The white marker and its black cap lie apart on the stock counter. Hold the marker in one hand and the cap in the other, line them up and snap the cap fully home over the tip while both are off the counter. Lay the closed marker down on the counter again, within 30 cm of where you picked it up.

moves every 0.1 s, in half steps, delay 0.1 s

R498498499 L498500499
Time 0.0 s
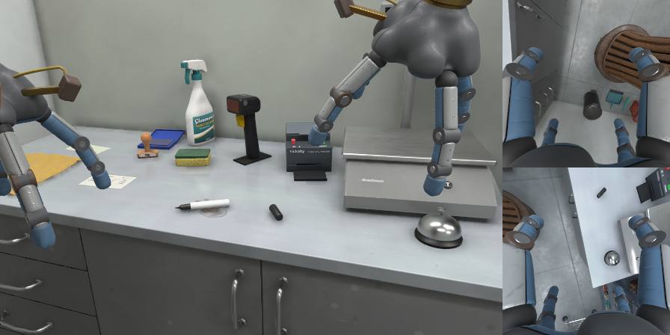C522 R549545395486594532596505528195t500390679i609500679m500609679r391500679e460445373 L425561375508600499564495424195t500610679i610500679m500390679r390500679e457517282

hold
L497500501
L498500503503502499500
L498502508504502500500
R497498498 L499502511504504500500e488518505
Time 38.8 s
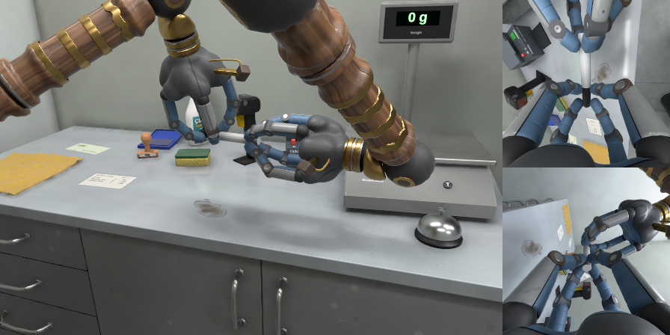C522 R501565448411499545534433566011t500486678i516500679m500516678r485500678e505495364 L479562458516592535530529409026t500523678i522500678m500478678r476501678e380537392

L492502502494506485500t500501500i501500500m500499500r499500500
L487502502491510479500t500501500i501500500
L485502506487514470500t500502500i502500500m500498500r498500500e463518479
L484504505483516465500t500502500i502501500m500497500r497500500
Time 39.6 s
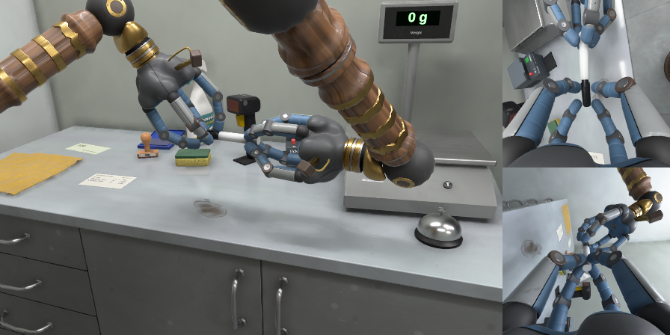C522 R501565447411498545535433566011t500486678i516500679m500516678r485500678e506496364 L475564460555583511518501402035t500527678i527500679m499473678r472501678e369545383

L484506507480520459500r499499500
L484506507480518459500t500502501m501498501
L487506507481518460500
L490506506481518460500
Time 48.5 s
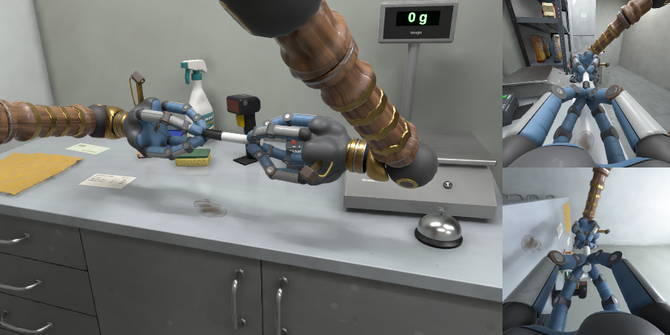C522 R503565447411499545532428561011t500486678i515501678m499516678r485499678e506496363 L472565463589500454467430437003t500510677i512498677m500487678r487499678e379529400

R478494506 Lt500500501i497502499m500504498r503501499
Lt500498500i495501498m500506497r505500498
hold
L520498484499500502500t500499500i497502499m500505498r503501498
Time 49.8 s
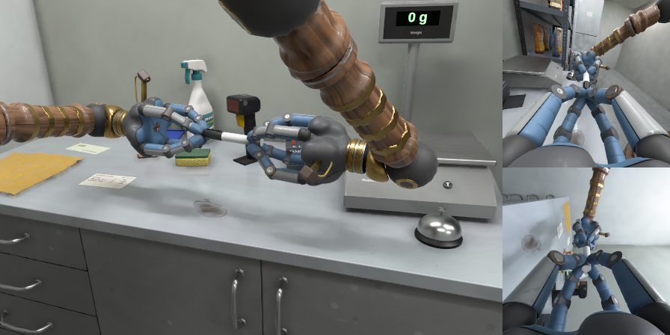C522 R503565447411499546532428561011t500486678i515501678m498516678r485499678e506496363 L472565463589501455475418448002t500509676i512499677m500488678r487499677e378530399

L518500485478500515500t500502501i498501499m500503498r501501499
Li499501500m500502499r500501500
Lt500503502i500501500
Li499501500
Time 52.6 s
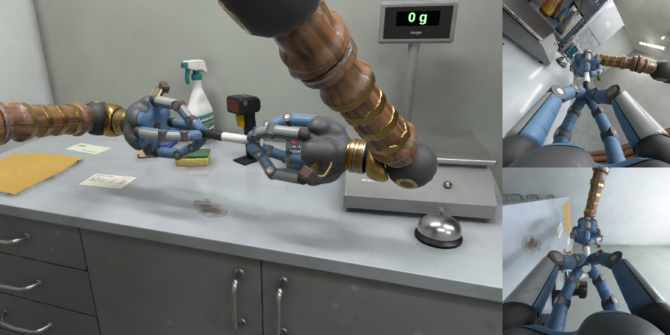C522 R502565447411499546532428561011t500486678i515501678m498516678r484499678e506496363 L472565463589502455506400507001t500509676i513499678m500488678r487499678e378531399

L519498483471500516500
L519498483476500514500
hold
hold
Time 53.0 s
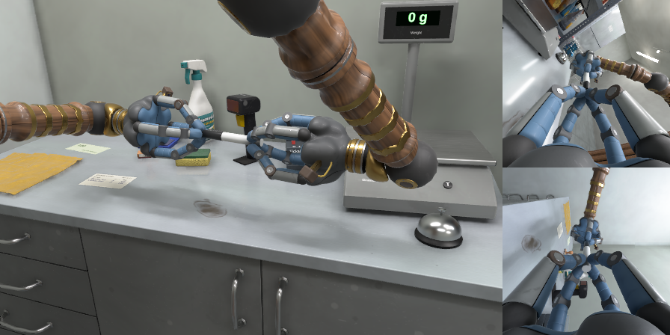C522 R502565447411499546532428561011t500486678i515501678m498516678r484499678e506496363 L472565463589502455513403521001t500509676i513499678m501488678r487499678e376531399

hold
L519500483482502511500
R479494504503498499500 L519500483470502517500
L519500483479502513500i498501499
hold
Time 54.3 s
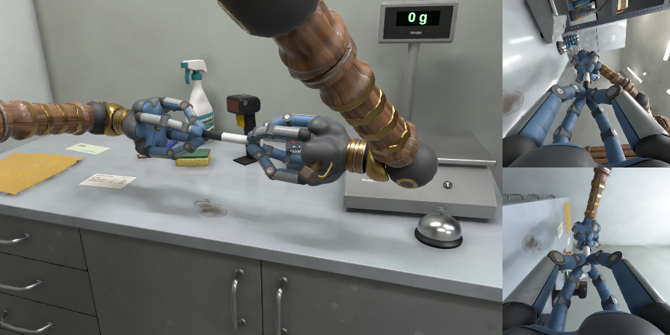C522 R502565447411499545532427561011t500486678i515501678m498516678r484499678e505496363 L472565463589503454528418549001t500509676i513499678m501488678r487499678e377530400

L519498486469500519500
L519500483479502513500
L519500483493502505500
hold
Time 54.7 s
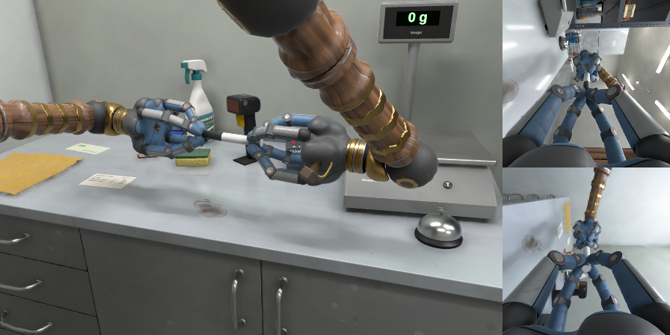C522 R502565447411499545532427561011t500486678i515501678m498516678r484499678e505496363 L472565463589503454534428561001t500509676i513499678m501488678r487499678e377530400

hold
L519498483482502511500
L519498483468504516500
L518498485477504512500
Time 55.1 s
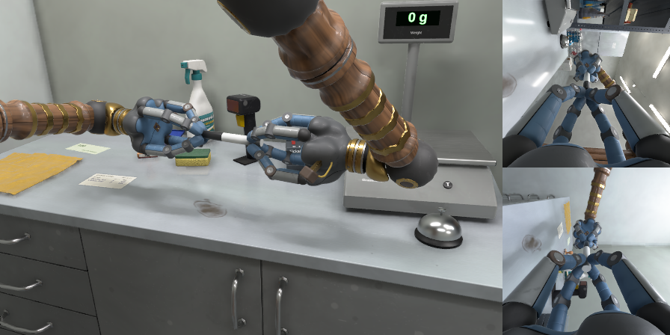C522 R502565447411499545532427561011t500486678i515501678m498516678r484499678e505496363 L472565463589503454537436568001t500509676i513499678m501488678r487499678e377530400

hold
hold
hold
L519498483483502509500
L519498483468502516500
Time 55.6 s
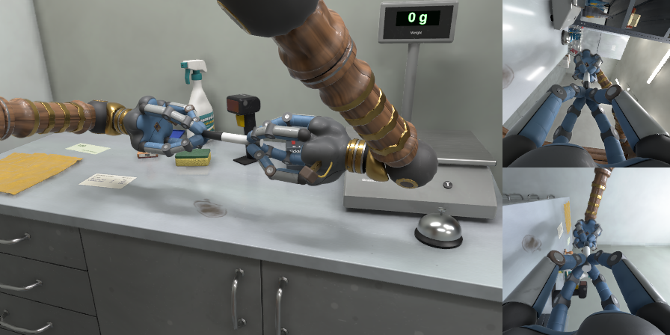C522 R502565447411499545532427561011t500486678i515501678m498516678r484499678e505496364 L472565463588503453539442571001t500509676i513499678m501488678r487499678e377529401

L519500483477502512500
hold
hold
L519498483499502502500
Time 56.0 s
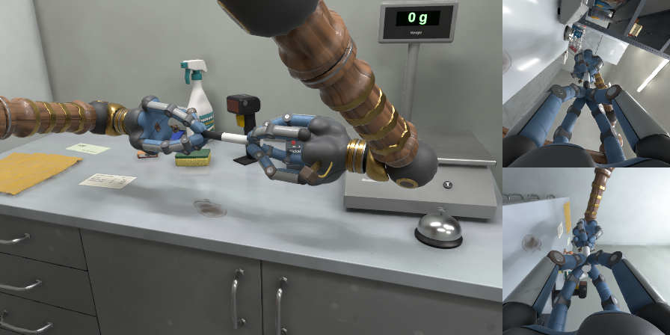C522 R503565447411499545532427561011t500486678i515501678m498516678r485499678e505496363 L472565463588502453543457579001t500509676i513499678m501488678r487499678e378528402

hold
hold
L517498482483502509500
L517498482470502517500
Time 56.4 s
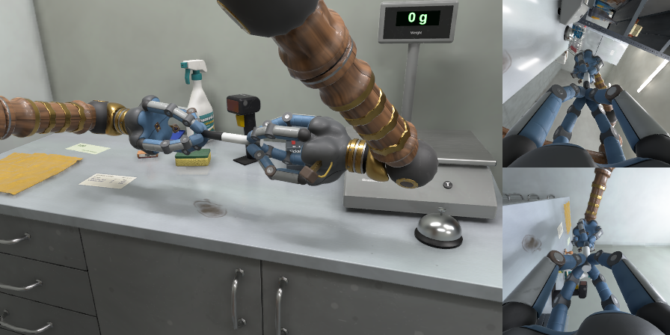C522 R503565447411499545532427561011t500486678i515501678m498516678r485499678e505496364 L472565463588503453544459580001t500509676i513499678m501488678r487499678e378528401

L519500483477502512500e515484513
Le515484513
hold
hold
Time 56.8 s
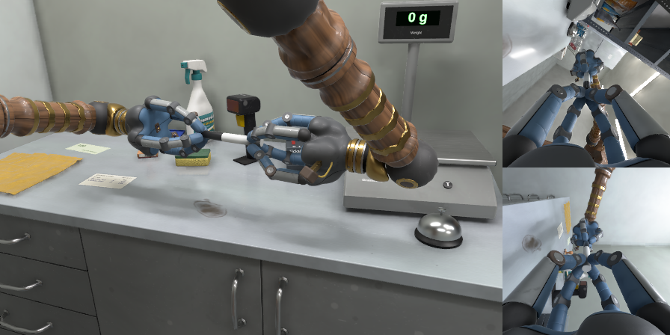C522 R503565447411499545532427561011t500486678i515501678m498516678r485499678e505496363 L472565463588502453546473585001t500509676i513499678m501488678r487498678e377527402

L519498483482502511500
L519498483468502516500
L519498483477502512500
hold
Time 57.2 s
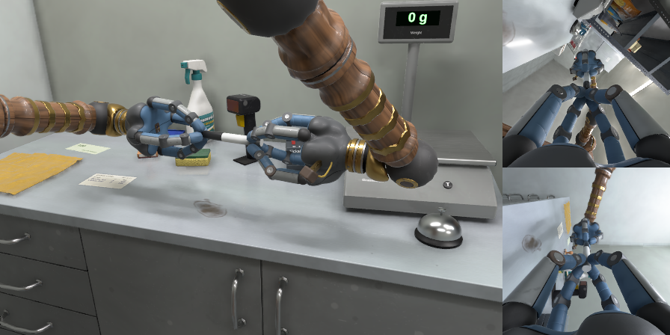C522 R502565447411499545532427561011t500486678i515501678m498516678r485499678e505496364 L472565463588502453547489588001t500509676i513499678m501488678r487498678e377527402

hold
R478494506518500492500
R478494506534500485500
R478494506525498489500
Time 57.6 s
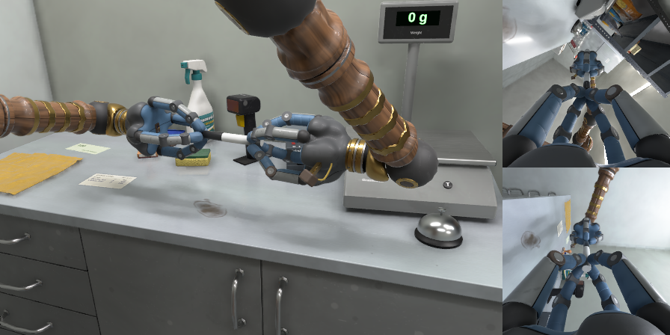C522 R503565447411499546529421554011t500486678i515501678m498516678r485499678e505496364 L472565463588502453547491588001t500509676i514499678m501488678r487498678e377527402

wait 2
L520498481
hold
R478494506504498500500e508504493
R478494506520498493500
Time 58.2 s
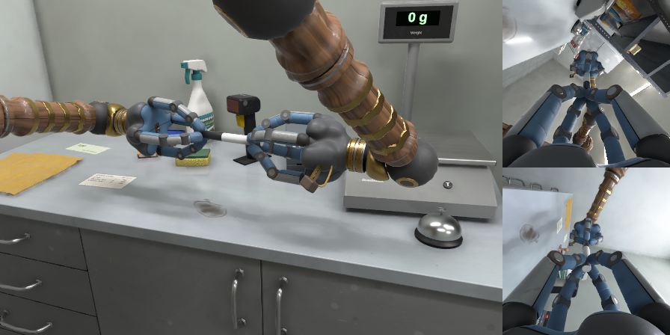C522 R503565447411500545525417549011t500486678i515501678m498516678r485499678e504497363 L472565463588502453547491588001t500509676i514499678m501488678r487498678e377527402

R478494506533498486500
R479494504524500490500
R478494506509500496500
hold
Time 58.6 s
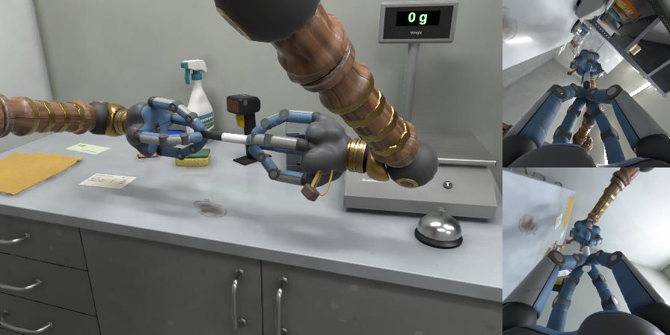C522 R503565447411499545519409536011t500486678i515501678m498516678r485499678e505497363 L472565463588502453547491588001t500509676i514499678m501488678r487498678e377527402

R476494505
hold
R479494504504498500500
R479494504518498492500
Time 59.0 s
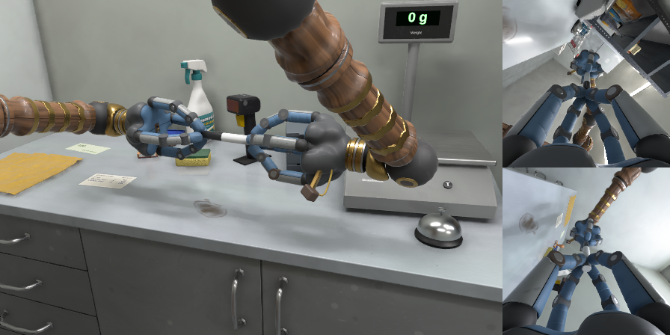C522 R502565447411500546519408535011t500486678i515501678m498516678r485499678e504497363 L472565463588502453547491588001t500509676i514499678m501488678r487498678e377527402

R478494506531498485500
R478494506524498490500
hold
R478494506504500500500
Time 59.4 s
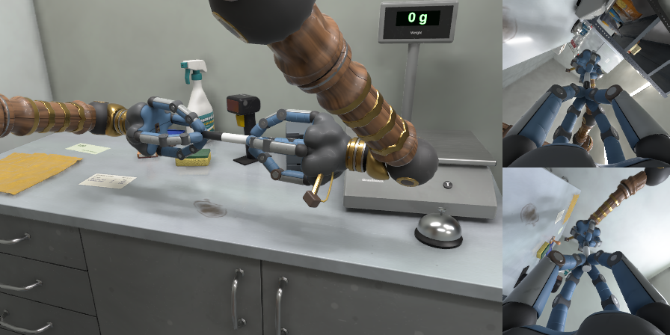C522 R503565447411500545511403522011t500486678i515501678m498516678r485499678e504498363 L472565463588502453547491588001t500509676i514499678m501488678r487498678e377527402

hold
hold
R479492504518498492500
R479494504534498485500e503508495
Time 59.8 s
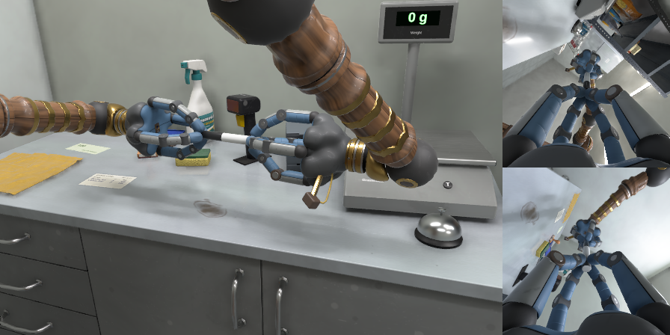C522 R503565447411499546511403521011t500486678i515501678m498516678r485499678e503498363 L472565463588502453547491588001t500509676i514499678m501488678r487498678e377527402

R478494506525498489500
hold
hold
hold
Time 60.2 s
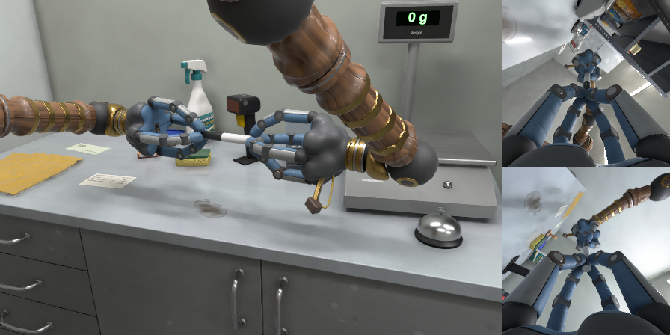C522 R503565447411500545503400506011t500486678i515501678m498516678r485499678e503498363 L472565463588502453547491588001t500509676i514499678m501488678r487498678e377527402

R479494504520498493500
R479494504534498485500
R479494504525498489500
hold
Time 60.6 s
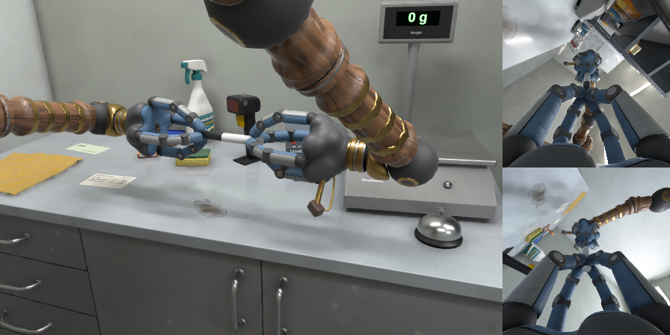C522 R503565447411500545496400491011t500486678i515501678m498516678r485499678e503499363 L472565463588502453547491588001t500509676i514499678m501488678r487498678e377527402

hold
R478496506518498492500
R478496506534498485500
R479494504525500489500
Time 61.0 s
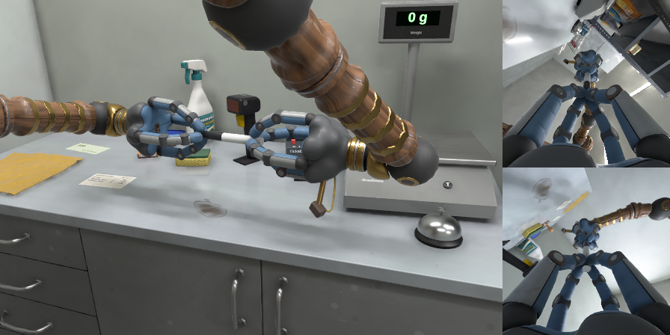C522 R503565447411500545491402481011t500486678i515501678m498516678r485499678e502499363 L472565463588502453547491588001t500508676i514499678m501487678r487498678e377527402

R477494503
R476494505503498502500
R478496506
R481496505502498501500
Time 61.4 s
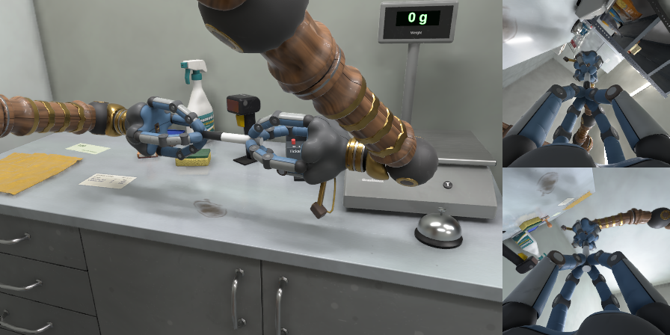C522 R502565447411500545488404475011t500486678i515502678m498516678r485499678e502500363 L472565463588502453547491588001t500509676i514499678m501488678r487498678e377527402

R479494504505498498500
R478494506518498492500
R478494506531498485500e502504497
R476494505524498490500
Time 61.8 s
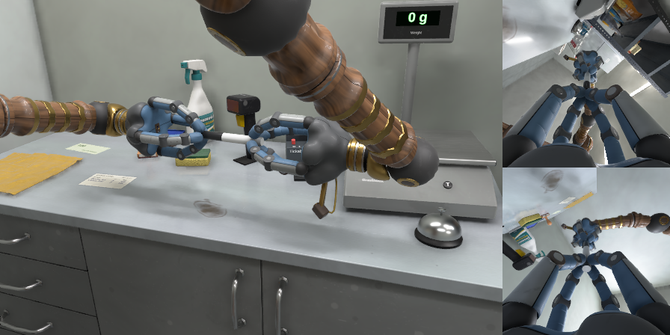C522 R503565447411500545483407466011t500486678i515502678m498516678r485499678e502501362 L472565463588502453547491588001t500508676i514499678m501487678r487498678e377527402

hold
R479494504503498499500
hold
hold
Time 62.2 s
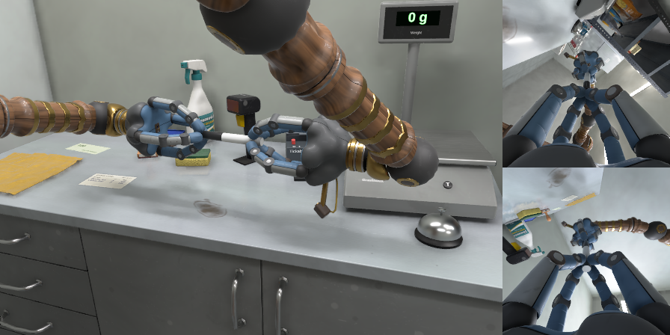C522 R503565447411500545480410460011t500486678i515502678m498516678r485499678e502500363 L472565463588502453547491588001t500508676i514499678m501487678r487498678e377527402

R483494502 L512496486503502499500i498501499
R488494500 L507496488506502497500t500506503i501501500m499499500r499502501
R495496497 L502498492507502495500t500510503i505501501m499494501r494502501
R500496496 L498498495507502495500t500513503i508501501m499490501r491501501
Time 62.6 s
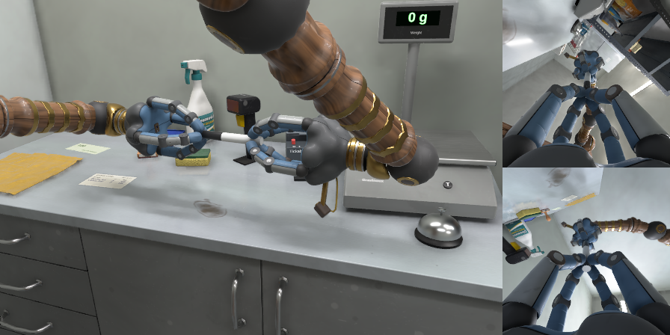C522 R503565447411500545480410460011t500486678i515501678m498516678r484499678e502500363 L471565463588502453547487587004t500510677i514499678m500487678r486499678e377527402

R500496496 L494498499503498495500t500512502i507500500
L488500500505492491500t500508501i505500500
L489500499533494477500t500502500
L496496495568498465500
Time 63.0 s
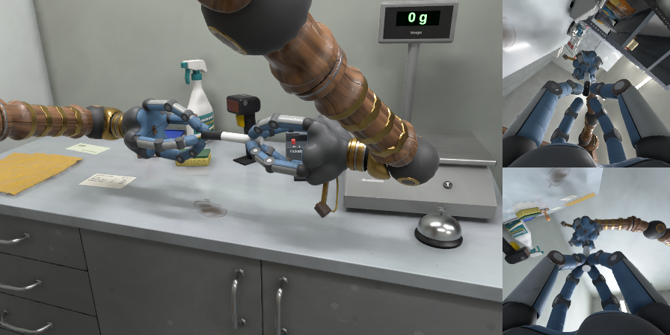C522 R503565447410500544481411460011t500485678i515501678m498516678r484499678e502500362 L470566464589499455543478587026t500524679i522500679m500478679r478500679e377528402

L501496494583498459500t500499500
L501498494584498460500
L501496494584500460500
L498496495585500458500e509484512
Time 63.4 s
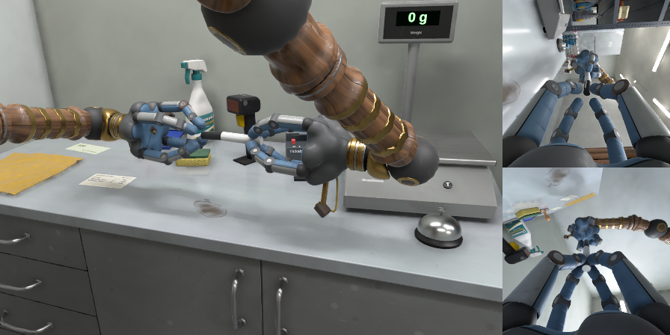C522 R503565447410500544481411460011t500485678i515501678m498516678r484499678e502501362 L470566464590499456526420554026t500523679i523500679m500478679r477500679e377530400

L498496495585498458500
L499496497584498460500
L500496496584500460500
L501496494584500460500
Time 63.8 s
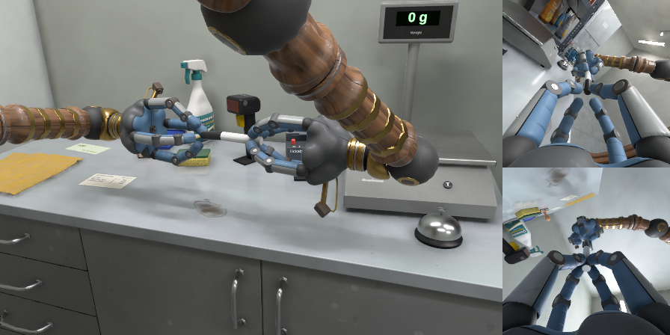C522 R503565447410500544481411460011t500485678i515501678m498516678r484499678e502501362 L469566464590500456496400493025t500523679i523500679m500478679r477500679e377530400

L501498494584498460500
L501498494585498458500
L500496496585500458500e510484510
L500496496578500463500
